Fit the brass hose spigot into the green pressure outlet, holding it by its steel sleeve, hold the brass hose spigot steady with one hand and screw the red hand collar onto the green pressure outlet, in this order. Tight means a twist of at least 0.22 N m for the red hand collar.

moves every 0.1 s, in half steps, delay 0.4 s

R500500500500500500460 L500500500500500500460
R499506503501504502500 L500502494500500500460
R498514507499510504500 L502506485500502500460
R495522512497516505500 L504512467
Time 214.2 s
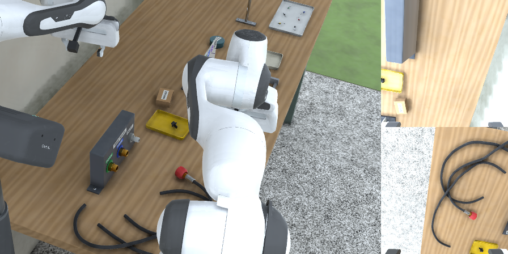C541 R549745522500600500402500518080e533697403 L445753613500600500402500518080e383703510

R493528517496522508500 L507520448500504500500
R490540520495530512500 L506526427500504500460
R488554529497540516500 L508532413500506500500
R486564534495546518500 L510534407500506500500
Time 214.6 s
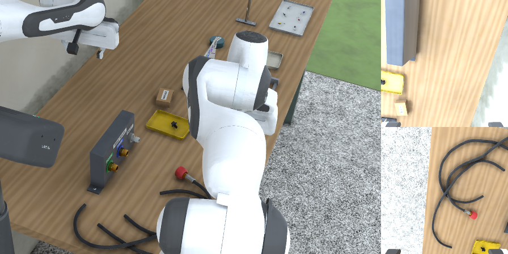C541 R549747523498600500403498523074e533697404 L446754611500600500402500519078e383702509

R484566536493548519500 L510536405500506500500
R486566536493550519500 L510534405500506500500
R484568536495550518500 L508536405500506500500
R484568536495550518500 L510536405500508500500
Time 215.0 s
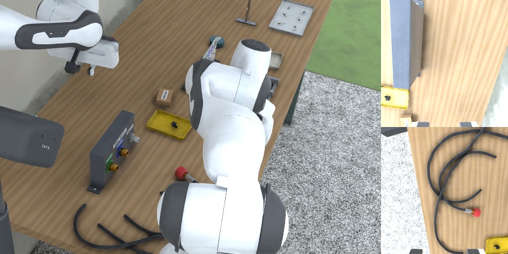C541 R546757528488599498413490548040e533694410 L447761594500600500403500522027e379696498

R484568536495550518500 L510536405500508500500
R485566538495550518500 L509534407498506501500
R486566536496550520500 L510534405498506501500
R487566538496552520500 L510538407500506500500
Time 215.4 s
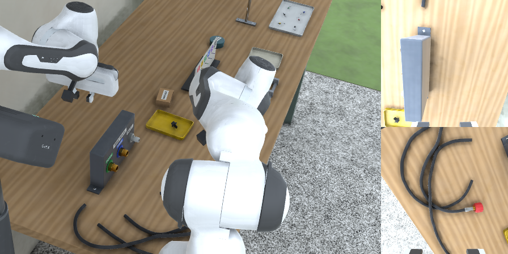C541 R543771536474596500439483577040e534691421 L449769573500600500404500527027e374692485

R485566538495552518500 L510542407500506500500
R485566538495550518500 L507550416500506500500
R485568538495550518500 L508564426498506501500
R485568540495550518500 L505580442498504501500
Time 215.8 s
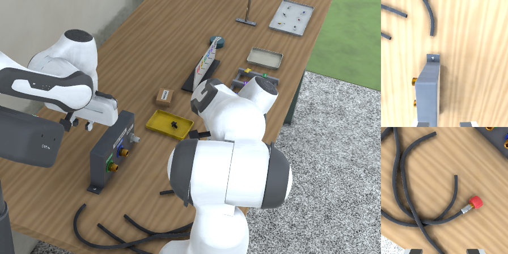C541 R540786544461592508475481595040e536690432 L451777553500600500405500532027e370690474

R485566540495550518500 L504592459500504500500
R487564538495550518500 L502598479
R486564536495548518500 L501600491
R489556533497542516500 L499594498
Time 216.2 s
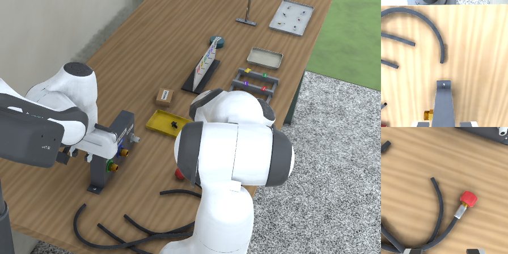C541 R536800553454587520516486598040e539690446 L453789535500600500407500535027e368690467

R491544526497532511500 L500582500
R493530517499524509500 L498560501
R494522514498518507500 L499538503
R497514509499510504500 L501518502
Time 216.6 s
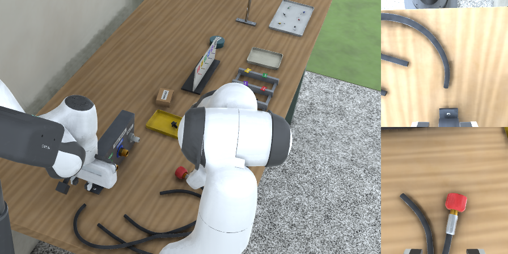C541 R534814561452581534551495586040e540693461 L454810531500600500407500537027e374690474

L503508501
L500502500
hold
hold
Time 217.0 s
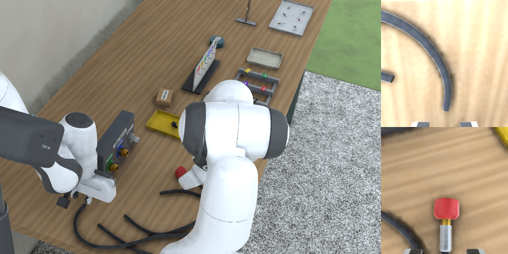C541 R532821565454579540566500575040e541696470 L454822531500600500407500537027e381693484

R500504500500502500500 L500504500
R499512503 L499510503
R495522504 L499520503500502500500
R494528506 L497530503500504500500
R492532509500502500500 L496536501500506500500
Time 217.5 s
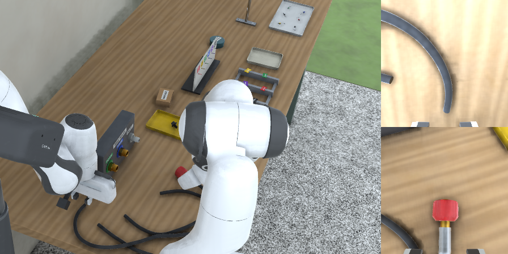C541 R532821565453579541566500575040e541697471 L454822531500600500407500537027e381693485

R492536509 L496538501500506500500
R492530507500502500500 L496532501
R495520506 L498522501500502500500
R497510503 L500510500
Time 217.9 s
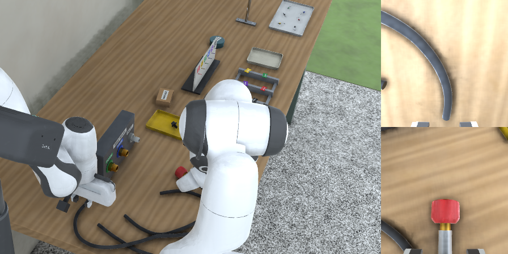C541 R531825566454579541566500575040e541698475 L453827531500600500408500538027e383694488

R500506500 L500504500
hold
R500500500500500500460 L500500500500500500472
L500500500
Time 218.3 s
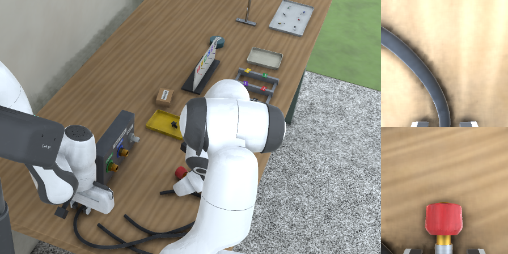C541 R530831567454579542568500574040e541702481 L453833531500600500409500541027e387697493

hold
hold
hold
hold
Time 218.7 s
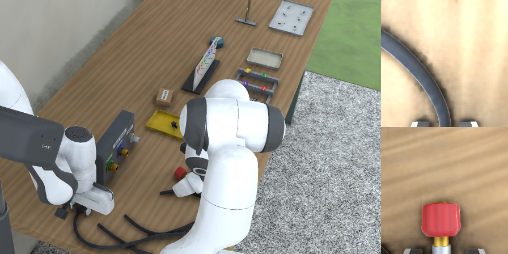C541 R530832568455579542568500574040e541702481 L453834531500600500409500541027e387697494

hold
hold
R500490500 L500494500
R495482497500498500500 L498486501
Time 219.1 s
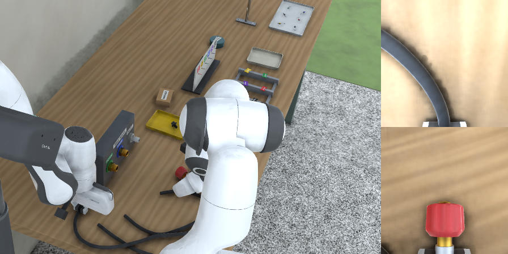C541 R530832568455579542568500574015e541702481 L453834531500600500409500541008e387697494

R476482489500492500500 L487482506500506500500
R454488479500486500500 L473486515500510500500
R438492471500480500500 L456492526500516500500
R433492469500476500500 L442496535500520500500
R431496467500476500500 L439498545500524500500
R431494467500476500500 L442500548500526500500
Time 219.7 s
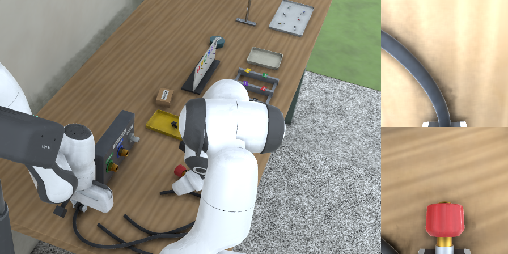C541 R528829567453579540566500575015e541701479 L451831532500600500410500543008e385696492

R430494465498476501500 L450500555501526502500
R432492469498476501500 L458500561501526502500
R439486479500482500500 L468500565500526500500
R446480488500486500500 L474502565500526500500
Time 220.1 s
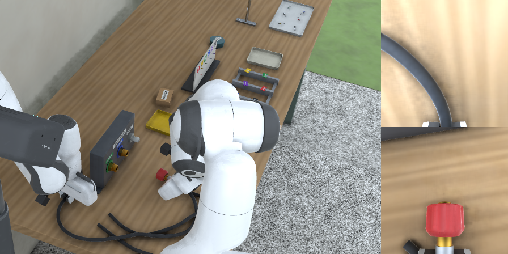C541 R514828560448579533552499585015e537699475 L440830539501600500417500556008e381694490

R456474499 L481508552501522502500
R464472507 L487512540500514500500
R475474508 L494514521502506499500
R483480507 L498512507502502499500
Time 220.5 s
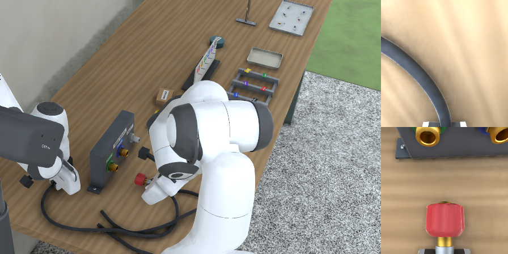C541 R499826554443579523538500593015e534697472 L431830552500600500431500572008e379695494

R490490503 L501508497
R496496501
L500500500
hold
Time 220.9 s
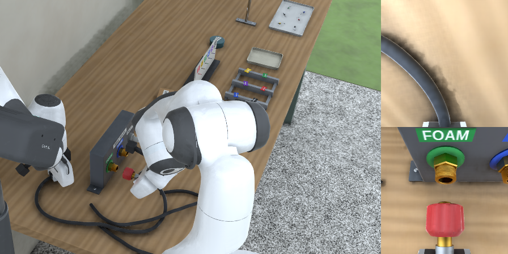C541 R491820554442579521535500594015e532696469 L428833561500600500440500580008e379697501

L500500500500500500520
R497502503501498504500 L500500500
R489506506502500506500
R487506506501500504500
R487502504 L500498500
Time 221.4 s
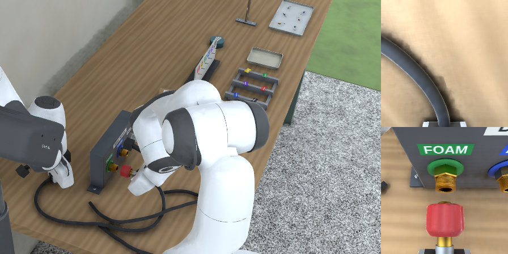C541 R490819555442579521535500594015e532696469 L428834561500600500440500580008e379698501

R489500504 L500490500
R489500504 L500478500
R489498504 L500458500
R489498506 L500440500
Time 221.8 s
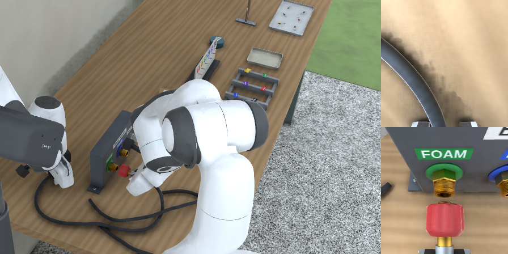C541 R488820556440577522534500594015e531697470 L428834561500600500440500580028e379698501

R483498507 L500420500
R480498509501500502500 L500408500
R475498508 L500402500
R471498509 L500400500
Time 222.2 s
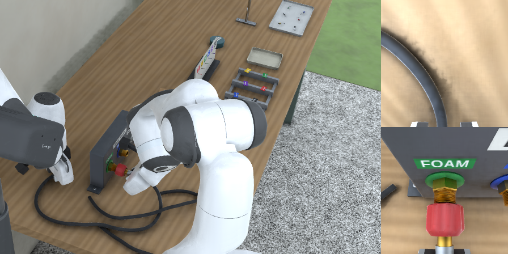C541 R486820557440577522534500594015e531697471 L428829561500600500440500580028e378696497

R475498508 L501400502
R479498507 L501404502
R487498504 L501416502
R492498502 L500432500498502501500
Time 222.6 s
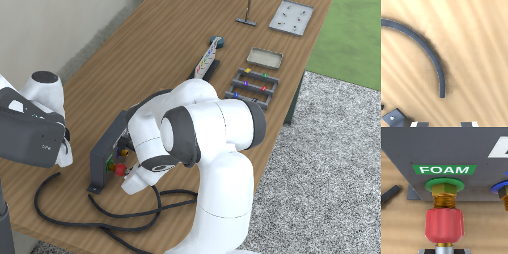C541 R484820557440577522534500594015e531698472 L428810561501600501440500580028e372691482

R498498501 L508458500499506503500
R502498499 L515482500499510503500
R504498499 L512498498
L504500499500502500500
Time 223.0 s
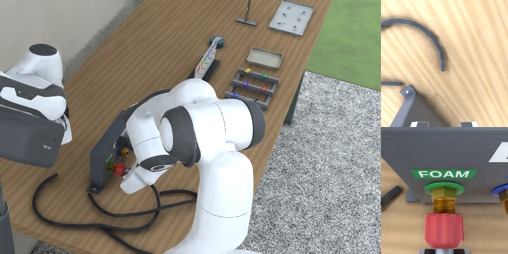C541 R484820557440577522534500594015e530698473 L428789561501600501440500580028e368690469

L500500500
hold
R504498499501500502510 L502500499500502500480
R504498499500500500509 L512500498500506500500
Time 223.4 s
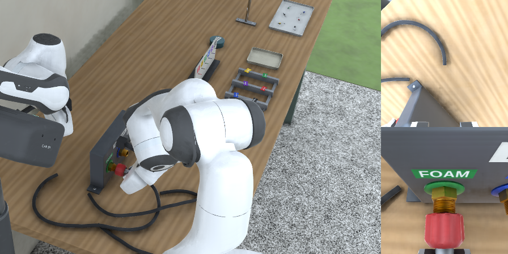C541 R484820557440577522534500594015e530698472 L430784561500600500444500583028e367690468

R504498499499500503500 L525500499500514500500
R504498499495502506500 L547502496500528500500
R505498496489502512500 L567500494500542500500
R505498496479504521500 L587500491500554500500
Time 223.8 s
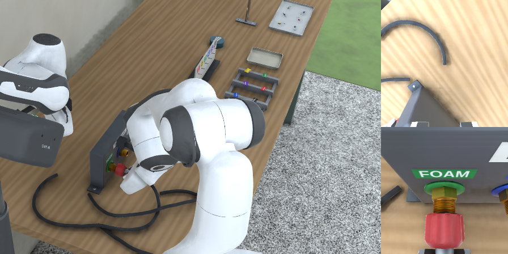C541 R484820557440577522534500594015e530698472 L430784561500600500445500583028e367690468

R502500499471506528500 L599500490499562498500
R500498500467506534500 L604502490499564498500
R501496497465504536500 L604506490500562500500
R504498499465506534500 L596528491500556500500
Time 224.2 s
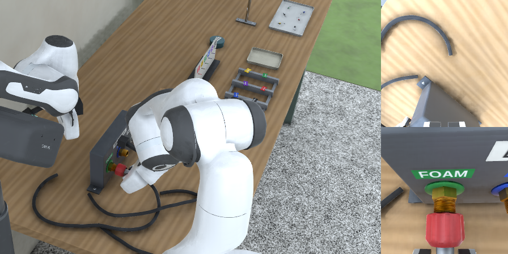C541 R484820557437575520535505594024e531698472 L440784560500600500463500593006e370690473

R504498499468506533500 L581554491499548498500
R501498497476504524500 L552578492501530497500
R502498499484502516476 L528594495501512497500
R499498498492500509500 L510592497
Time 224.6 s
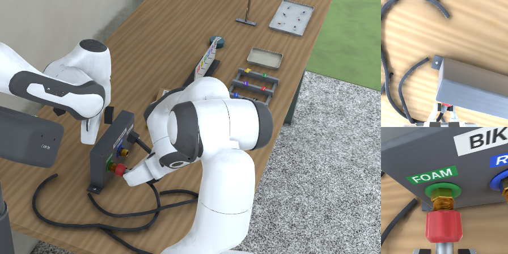C541 R484820557422562506534535587024e535700477 L462784558499600500510500599006e377692484

R500502500 L504580499
L501556497
L499536498
L498522501
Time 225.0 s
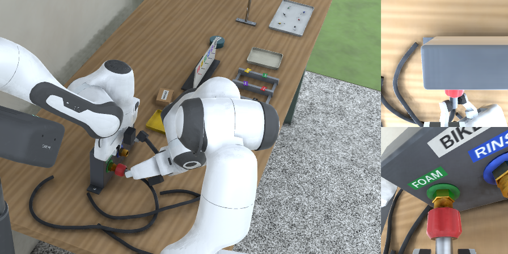C541 R484819556412547498529556577024e539703482 L475799556499600500535500594006e386697495

L498516501500500500500
hold
hold
L501506510
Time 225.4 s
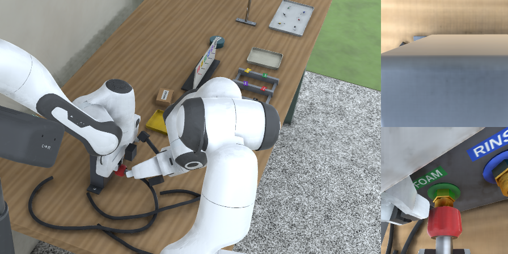C541 R485819556411546498528558577015e539703483 L476812556500600500534500594006e390701501

L502506518
L503508522
R498500501 L502508520
L502508518
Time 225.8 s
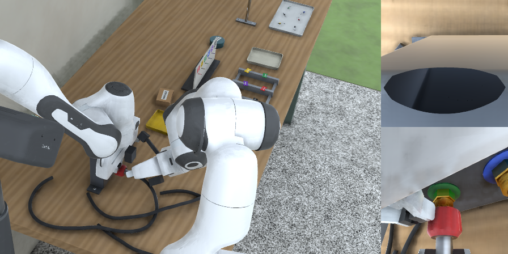C541 R485819556411546498528557577015e539703483 L476814556500600500534500594006e390701501

L500508519
L501508525
L503506529
L504500518
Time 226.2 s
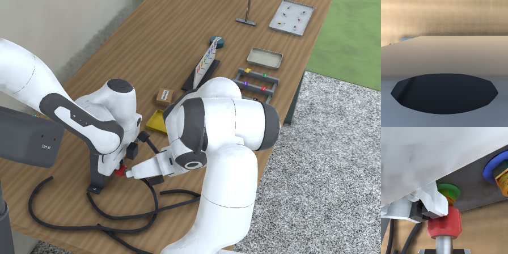C541 R485819556411546498528557577015e539703483 L477814560500600500535500594007e391703504

L499496498
L490492463
L484496436
L487506452
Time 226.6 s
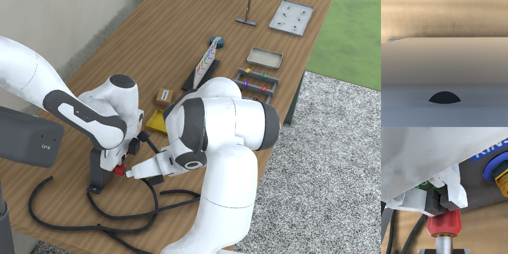C541 R485819556411546498528557577015e539703483 L478813565500600500535500594007e392704506

L493512485
L499510511
L502510520
L501508525
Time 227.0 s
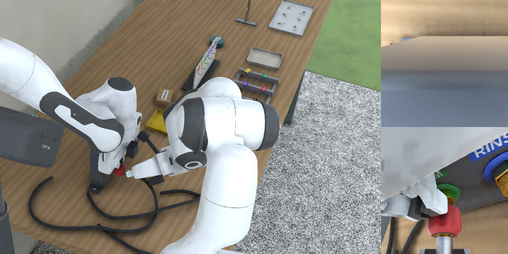C541 R485819556411546498528557577015e539703483 L476813558500600500534500594006e390702502

L501510525
L499510523
L499508523
L501508529
